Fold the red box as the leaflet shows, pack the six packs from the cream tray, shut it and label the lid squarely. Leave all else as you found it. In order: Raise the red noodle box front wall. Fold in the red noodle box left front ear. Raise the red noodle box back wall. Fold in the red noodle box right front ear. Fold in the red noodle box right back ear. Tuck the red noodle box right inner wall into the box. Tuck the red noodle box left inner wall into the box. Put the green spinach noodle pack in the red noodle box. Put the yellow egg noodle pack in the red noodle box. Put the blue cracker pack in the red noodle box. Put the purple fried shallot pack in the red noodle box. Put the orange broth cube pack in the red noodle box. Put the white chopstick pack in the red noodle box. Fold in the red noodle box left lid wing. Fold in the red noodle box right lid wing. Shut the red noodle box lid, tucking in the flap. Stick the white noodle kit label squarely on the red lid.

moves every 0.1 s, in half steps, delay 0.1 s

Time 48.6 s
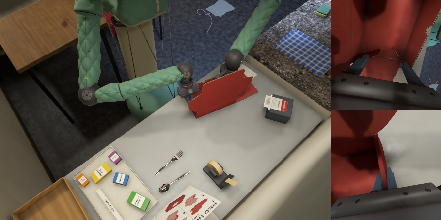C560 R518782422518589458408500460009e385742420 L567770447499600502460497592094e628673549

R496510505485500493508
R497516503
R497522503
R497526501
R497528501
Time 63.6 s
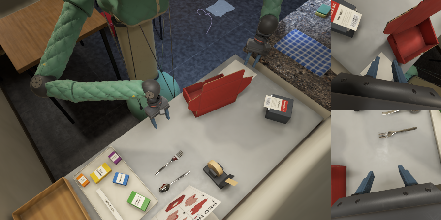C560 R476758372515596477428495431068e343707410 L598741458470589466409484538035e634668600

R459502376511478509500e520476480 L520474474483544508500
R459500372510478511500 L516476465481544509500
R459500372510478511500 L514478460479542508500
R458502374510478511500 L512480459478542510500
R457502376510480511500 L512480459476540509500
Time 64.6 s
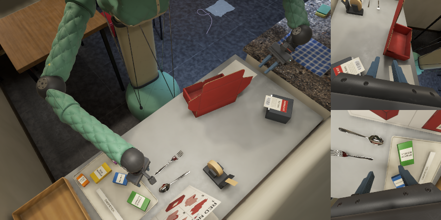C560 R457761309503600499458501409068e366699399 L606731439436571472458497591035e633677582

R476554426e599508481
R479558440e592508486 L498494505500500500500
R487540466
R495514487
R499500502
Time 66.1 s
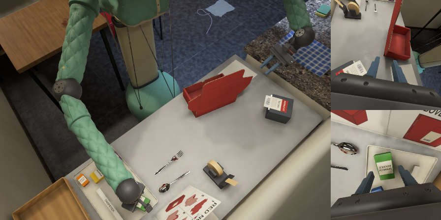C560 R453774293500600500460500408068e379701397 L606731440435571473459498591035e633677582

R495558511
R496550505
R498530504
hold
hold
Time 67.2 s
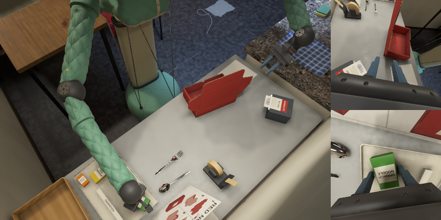C560 R452786295499600500457500409068e381705398 L606731440435571473459498591035e633678582

hold
hold
R498496504500500500482
hold
R499498502
hold
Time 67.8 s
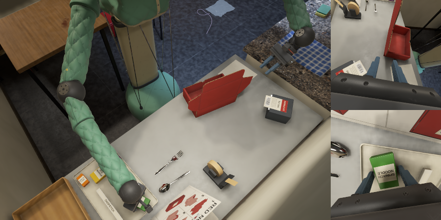C560 R452786295499600500458500409055e380705398 L606731440435571473459498591035e633678582

hold
hold
R499444502
R499392506
R503364519498504499500e481456485
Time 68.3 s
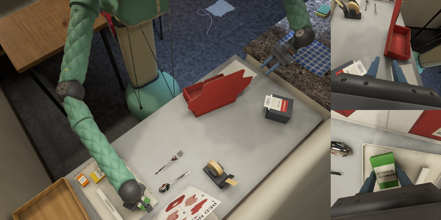C560 R452776295499600500457499409054e377702398 L606731439435571473459498591035e633678582

R510378542501506498500e475462491
R521414580501512498500e464482501
R531454611500520500500
R539484634502524501500
R541492639503524499500
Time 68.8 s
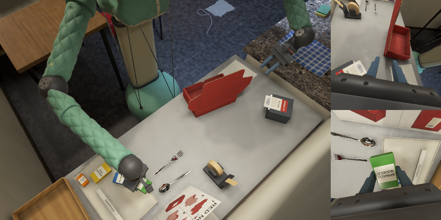C560 R459758320499600499444499417054e361698400 L606731440435571472459498591035e633677582

R539498638503522499500
R539498638501524498500
R538498640503524499500e489518510
R540498641503524499500
R539498638502524501500
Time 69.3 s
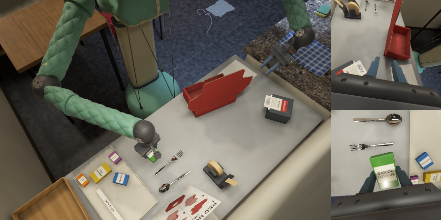C560 R468758351500600500430500429054e352702404 L606731440435571473459498591035e633678582

R541498639500524500500
R540498636501522498500
R539498638503524499500
R537498637502524501500
R541498639500524500500e536536503
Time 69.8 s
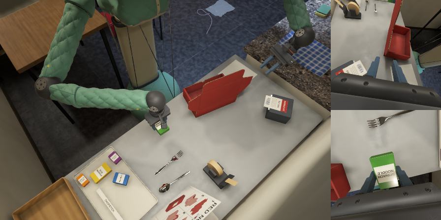C560 R478758386500600499416500445054e353709407 L606731440435571473459498591035e633678582

R547498635501522498500e548538502
R557496627501520498500
R580498610502514501500
R602498590502510501500
R620498565
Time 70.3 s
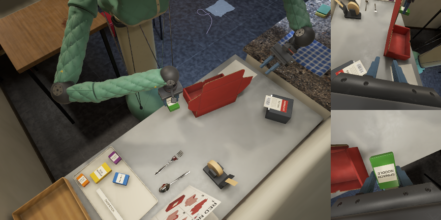C560 R496758416500600500409500459054e372721407 L606731440435571473459498591035e633678581

R627496549e645530495
R633496545e650522497
R630496543e644510501
R627496544499500497500e641480493
R630494543e641474498
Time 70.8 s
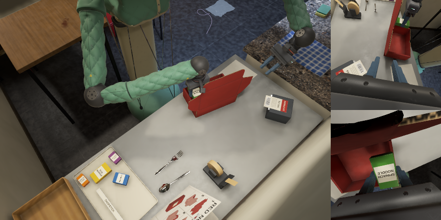C560 R534758429500600500409500459054e408724406 L606731440435571473459498591035e633678581

R631494541e643486514
R626500541e636500528
R603516533
R574536525
R536528512
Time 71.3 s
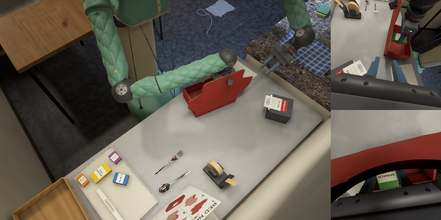C560 R560762438500600500409500459054e437723412 L606731440435571473459498591035e633678581

R509510504
hold
hold
R496498498
hold
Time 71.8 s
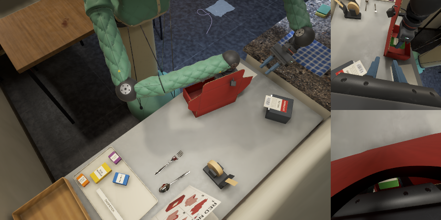C560 R561763438501600500409500459054e438724413 L606731440435571473459498591035e633678581

R496498498
R496498498
hold
hold
hold
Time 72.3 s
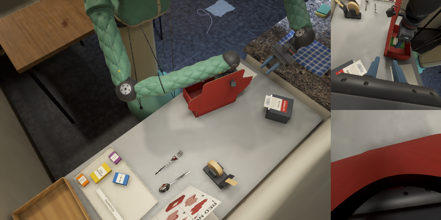C560 R561764438501600500409500459054e438724413 L606731440435571473459498591035e633678582

hold
R497532501
R497568501
R496592500
R498582499e504526520
R497564501
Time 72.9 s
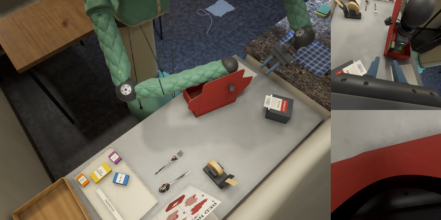C560 R561780437500600500409500459054e436730416 L606731440435571473459498591035e633678581

R498538499
R497518501
R497504501
hold
hold
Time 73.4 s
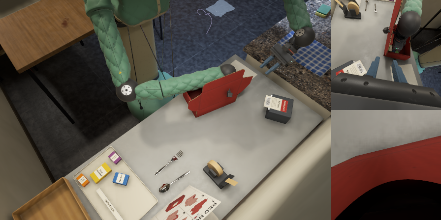C560 R561786437500600500409500459054e436732417 L606731440435571472459498591035e633678581

R497498501500500500510
R498498499
R498496499
R498488499499500497500
R495450502
R492412503
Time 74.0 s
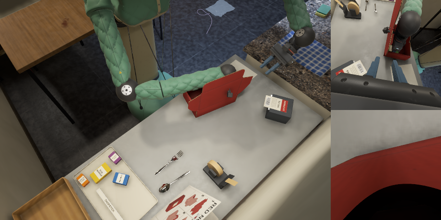C560 R561785437501600500409501459064e435731417 L606731440435571473459498591035e633678581

R491386505e514458478
R483392503
R452410489500504500500
R418436478502506501500
R386466466501508503500
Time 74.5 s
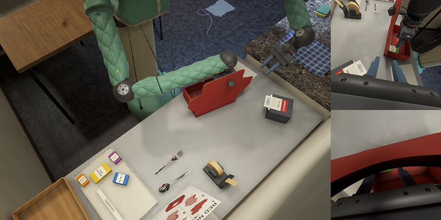C560 R555760436501600499408501461064e429723410 L606731440435571473459498591035e633677581

R371486460501508503500e389496474
R368500458500510500500e380494479
R368500458500510500500
R369500461502508501500
R368500458501508503500
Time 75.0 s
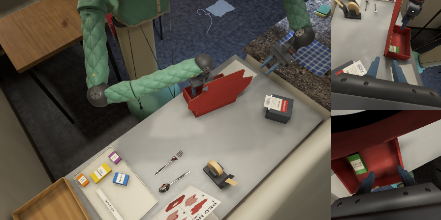C560 R523758426501600499405501468064e395722405 L606731440435571472459498591035e633678582

R368500458501510503500
R367500455499512502500e370472505
R374500448500514500500e378466509
R377500436500520500500e382464515
R389502426502526501500e396466517
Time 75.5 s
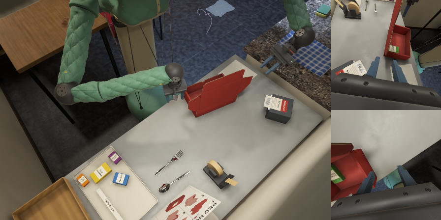C560 R489758413501600499402501478064e360714407 L606731440435571472459498591035e633678582

R395502416502530501500
R398502406500534500500
R399500402500536500500
R404500402500536500500
R402500401499538502500
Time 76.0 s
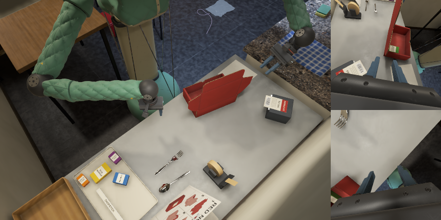C560 R463759390501600500400501507064e336704413 L606731440435571473459498591035e633678581

R405502404499536502500e451468515
R405500404500536500500e459468514
R404500402498538499500e466474513
R407502405498536499500e474480510
R404502402500536500500
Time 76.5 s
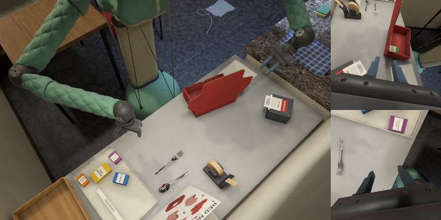C560 R439760364500600500408500540064e322695418 L606731440435571473459498591035e633678581

R407498405500536500500
R407500405499536502500
R407504405497536501500
R416522414498528499500
R427540428498518499500
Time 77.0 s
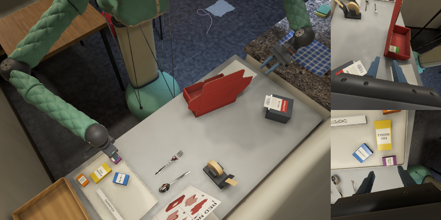C560 R415761339501600500425500566064e317691420 L606731439435571473459498591035e633678581

R440556442e525522489
R453560453e527524488
R473540472
hold
hold
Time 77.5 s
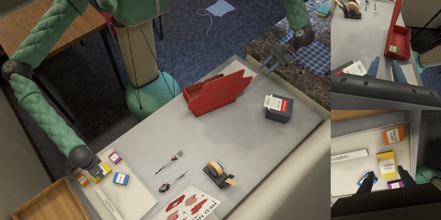C560 R402774326501600500429501570064e319694420 L606731439435571473459498591035e633678581

R502494505499500502500
hold
hold
hold
hold
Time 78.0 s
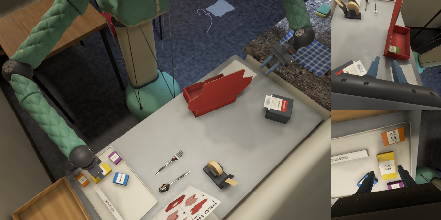C560 R403774326500600500429500570064e319694420 L606731439435571473459498591035e633678581

R502494505
R504492506
hold
hold
hold
R499514506500502500504
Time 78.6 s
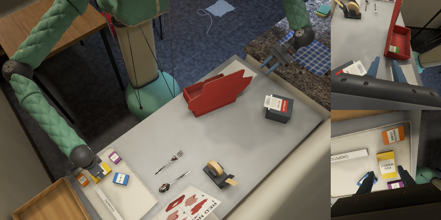C560 R403774326500600500429500570064e319694420 L606731439435571473459498591035e633678581

R498532510500504500500
R500540511500504500500
R499536506500504500500
R500534504
R500530504
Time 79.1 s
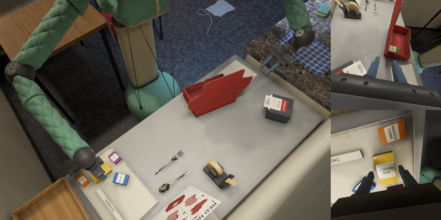C560 R403783328500600501431500572068e321698420 L606731439435571473459498591035e633678581

R501518503
hold
hold
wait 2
R501496503498500499482
hold
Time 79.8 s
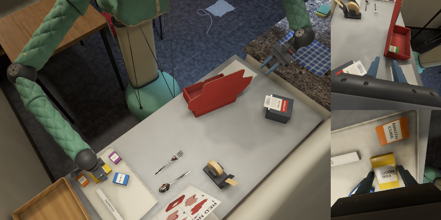C560 R403786327500600500431500572068e321699420 L606731439435571473459498591035e633678581

hold
hold
hold
hold
R500444504
R502392505
